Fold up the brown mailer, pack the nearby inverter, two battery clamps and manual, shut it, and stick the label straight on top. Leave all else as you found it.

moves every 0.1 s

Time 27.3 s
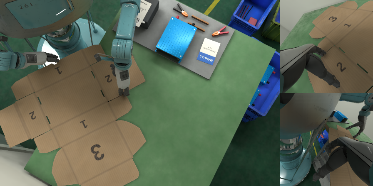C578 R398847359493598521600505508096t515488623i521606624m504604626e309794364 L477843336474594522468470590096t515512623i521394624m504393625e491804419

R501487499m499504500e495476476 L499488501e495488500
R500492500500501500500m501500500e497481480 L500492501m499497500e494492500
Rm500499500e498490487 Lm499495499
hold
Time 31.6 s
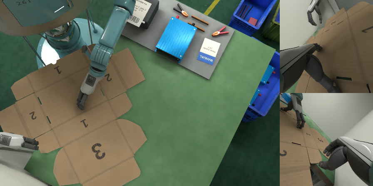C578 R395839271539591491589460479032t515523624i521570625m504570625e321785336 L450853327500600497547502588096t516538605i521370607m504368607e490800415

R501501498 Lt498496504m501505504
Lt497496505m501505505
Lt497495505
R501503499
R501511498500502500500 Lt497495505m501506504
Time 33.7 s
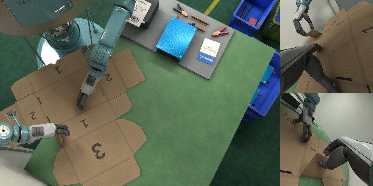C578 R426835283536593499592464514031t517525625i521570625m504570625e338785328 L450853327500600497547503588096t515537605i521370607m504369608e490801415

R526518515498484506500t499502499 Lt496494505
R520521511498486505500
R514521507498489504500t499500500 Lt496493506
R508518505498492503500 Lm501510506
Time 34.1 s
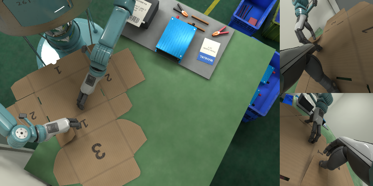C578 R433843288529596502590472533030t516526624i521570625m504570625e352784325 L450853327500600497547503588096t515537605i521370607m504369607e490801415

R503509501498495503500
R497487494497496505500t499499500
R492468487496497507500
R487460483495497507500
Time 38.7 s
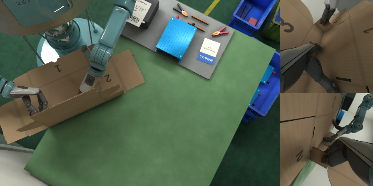C578 R404838301544538419588499547000t513536625i523549625m505549625e305783353 L449853328500600496549503587096t513537605i521370607m504371608e490800415

Lt502491508
Lm496512506
R501501498500500500500t507519493m500497498 Lm497511506
Lt502491507
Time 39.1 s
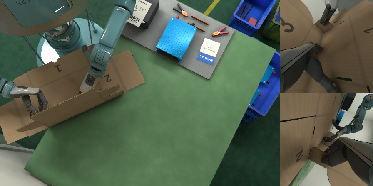C578 R405837301544537418588499547000t514536625i523549625m504549625e305783353 L449853327499600496549504587096t515537605i521370607m503372609e490800415

Lm497510506
Lm498509505
Lm499508505
R501501499500500500500 Lm500507505
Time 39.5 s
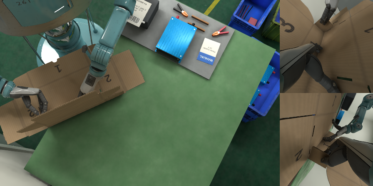C578 R405837301544537418588499547000t515536625i523549625m504550625e305783353 L449853327499600496548504588096t515537605i521370607m502372609e490800415

Lt500491507
Lm500506504
Lm501506504
Lm501505504
Rt503510497i498494498m500498499
Rt500501500i500501500m500499500 Lm501504504
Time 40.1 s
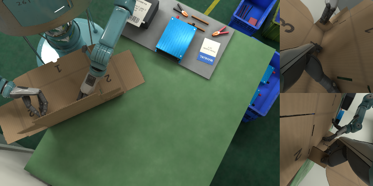C578 R405837301544536418588499547000t515536625i523549625m504550625e305783353 L450853327500600496548504588096t515537605i521370607m503372609e490800415

Rt500499500m500501500
Rt500499500i500502501m500502500 Lm502503503
Rt501499499i501503501m500503500
Rt501499499i501505501m500504500 Lm502503503
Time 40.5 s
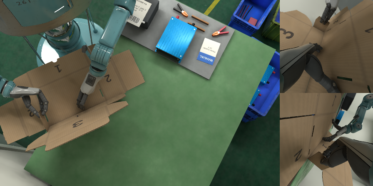C578 R405837301544537418588499547003t514533625i523549625m504551625e305783353 L450853327500600496547504588096t515537605i521370607m503372609e490800415

Rt501493499i502514500m500510500 Lm502502503
R500501498t501488500i500518501m500514500
Rt500490500i499517500m500514500 Lm502501502
Rt500496500i498510499 Lt500491507
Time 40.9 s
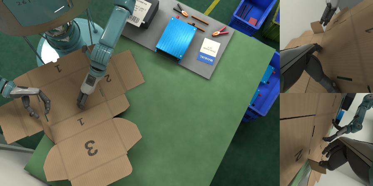C578 R405837301544537418588499547028t515523624i523566626m504565625e305783353 L450853327500600496547504588096t515537605i521370607m504371609e490800415

Rt500501500i498504499m500505501
Lm501501502
R495497509501500502500
R486492526502500503500
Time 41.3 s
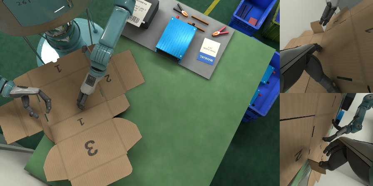C578 R404837302544538418588500547032t515524624i521570625m504570626e304783355 L450853327500600497547503588096t515537605i521370607m504369608e490800415

R480492531505501500500 Lt499491508
R478497520510505496500
R479502509514507493500
R479503506516508492500
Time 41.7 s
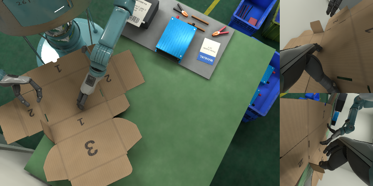C578 R395835312541547422591490541031t515524624i521570625m504570626e296778363 L450853327500600497547502588096t515537605i521370607m504369608e490800415

R478503505516508493500
R478502505516507493500 Lm501504503
R479503506515507493500
R479503506515508493500 Lm501504504
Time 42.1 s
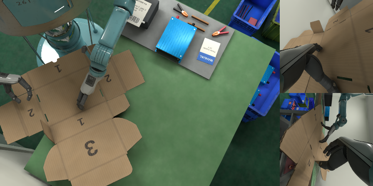C578 R385836316539560430592472526031t515524624i521570625m504570626e291769361 L450853327500600497547502588096t515537606i521370607m504369607e490800415

R479503506516508493500 Lt499490507
R478502506516508493500
R478502506516508493500 Lm501505504
R479503506516507493500
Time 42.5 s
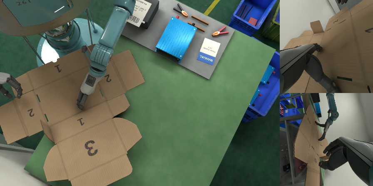C578 R375837319538572441590458507031t515524624i521570625m504570626e287761359 L450853327500600497547503588096t515537605i521370607m504369608e490800415

R479503505516507493500
R479502506515507493500
R480504506515508493500
R480507506516508494500
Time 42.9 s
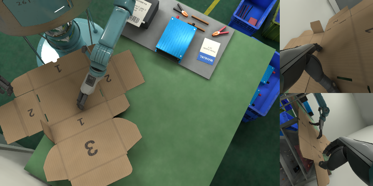C578 R366839323540580455585449486031t515524624i521570625m504570626e285755356 L450853327500600497547503588096t515537605i521370607m504369608e490800415

R483510504516508493500 Lm500506504
R486515503516507493500
R491523502514507494500
R495532500512506495500
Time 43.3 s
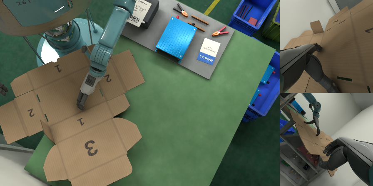C578 R360845325544584469577447465031t515524624i521570625m504570626e286756356 L450853327500600497547503588096t515537605i521370607m504369608e490800415

R499536499508504496500 L502509504m501506504
R501534498504502499500 L501499504
R508524494501500500500 L506494503
R519511488500499501500 L514495500501499501500t500494505m501506503
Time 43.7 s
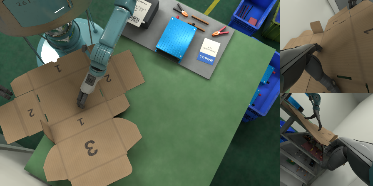C578 R361859324547585474574447458031t515524624i521570625m504570626e291769359 L451852328500600499548501588096t515530610i521370607m505373611e491800415

R527503485500498501500 L520498498t500498501m500499499
R530500483500498500500 L521500497500499500500t500504497m499496497
R530500483500498500500 L521500497500498500500t501507495m499495497
R529500483500498500500 L521500497t501507495
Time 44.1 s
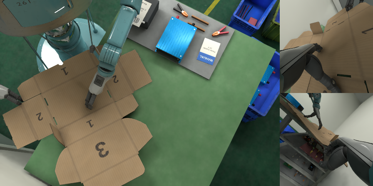C578 R373860317547585475575447461031t515524624i521569625m504570626e296774356 L459851327500600499546501589096t515532609i521370607m504371609e496798416

R530500483500498500500 L521500497500499500500
R530500483500498500500 L522501497500499500500
R529500483500498500500 L522501498500498500500
R530500483500498500500 L521500497
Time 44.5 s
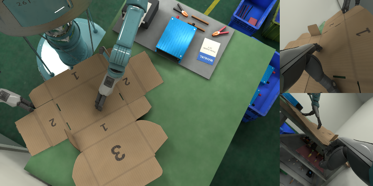C578 R386860310548585477576447463031t515524624i521570625m504570626e302780352 L469851326500600499544501590096t515536606i521370607m504370608e500796416

R519496489 L516503498
R500489499 L508508499
R490480505 L501512500
R492472504 L499513501
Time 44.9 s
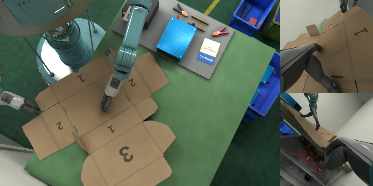C578 R389855308548585477576447463031t515524624i521570625m504570626e301778351 L473853325500600498543502590096t515537605i521370607m504369607e502795416

R497475501 L499514502
R500488499 L500514502
Lt500499502m500502502
R500500499 Lt499498503m500503503
hold
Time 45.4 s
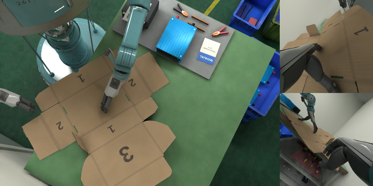C578 R388848309548585477576447464031t515524624i521570625m504570626e298774352 L473854325500600498543502590096t516538605i521370607m504368606e501795415

hold
R496502487501500501500t500495500i500505500m500505500 Lt499497503m500504504
R492504475t500489500i500511500m500510500
R491504469500501501500t500485500i500515500m500514500
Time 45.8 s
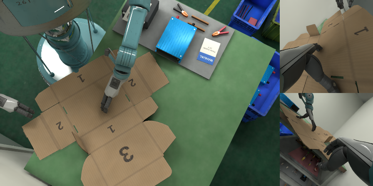C578 R386849302547585477577448463046t515517625i521577625m504577626e299773348 L473854325500600498543502590096t516537605i521370607m505368606e501795415

R491504470500502501500 Lt498497504m499505505
R491504470
R494504470501501501500 Lt498496504
R506502475501501501500 Lt498496504m499506505
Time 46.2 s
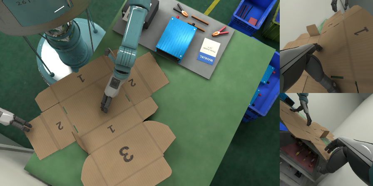C578 R383850290546586477577449461062t515508624i521585625m504585626e302772341 L473853325500600497543502590096t516537605i521370607m504368607e501795415

R519500481501502501500
R527500486
R527496488500501501500 Lt498495505m499507505
R518477493500501501500
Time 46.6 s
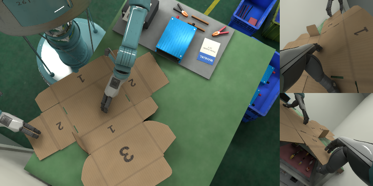C578 R393848285545586477576450460064t515506624i521586625m504585626e308775337 L473853325500600497543502590096t516537605i521370607m504368607e501795415

R510456498
R510448504501500502500t500503500 Lm500508505
R517449507502500503500t499503500
R525452511503499505500t499503500 Lt497495505
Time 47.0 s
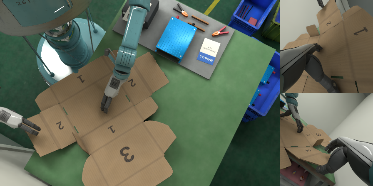C578 R398827287541588478578453458064t516506624i521586625m504585626e302769339 L473853324500600497543502590096t516537605i521370607m503368607e501795415

R531456514504499508500e506506499 Lm500509505
R537462517505500509500t498504500e517516494
R541469521505500509500
R544477522505500509500 Lm501509505
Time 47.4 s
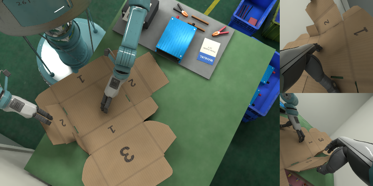C578 R414812296529594484583467456062t514509624i521586625m504585626e308775336 L473853324500600498543502590096t515537605i521370607m503368607e501795415

R546484524505500509500 Lm501510506
R548493526504500508500
R548500526504500507500t502501501
R546508526
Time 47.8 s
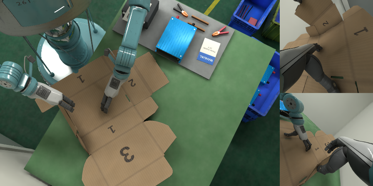C578 R433810308519598490586479454062t514509625i521586625m504585626e331786331 L473853324500600497543502590096t515537605i521370607m504368607e501795415

R539513527 Lt497494504m501511506
R508514528500499500500
R475512528499497498500t502500500
R458512526498493494500 Lt497494505
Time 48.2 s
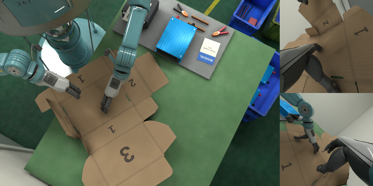C578 R433815320521597490587477457061t515510625i521586625m504585626e334791337 L473853324500600497543503590096t515537605i521370607m504368607e501795415

R456513522498489490500t501499499 Lm501512506
R456517511497487488500t500498499e431464513 L500514504
R456521499497486488500 L500514504502501500500
R457523490498486488500
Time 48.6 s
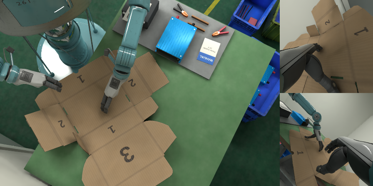C578 R414822324539592491588460476063t516508624i521586625m504585626e306778343 L473853324500600497542503591096t515537605i521370607m504369607e501795415

R459524485498487487500 Lm501512506
R461524482497488487500
R464525481497489489500e500475480 Lm501513506
R468531481498491492500 Lm501513507
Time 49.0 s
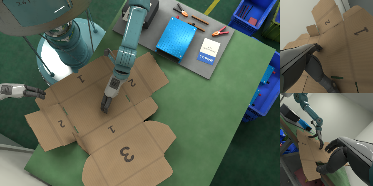C578 R397833317555583495583445493063t516508624i521586625m504585626e299761335 L473853324500600497542503590096t515537605i521370607m504369607e501795415

R473537483500494496500
R484526487
R495510493 Lt498493506m502514507
R500502498
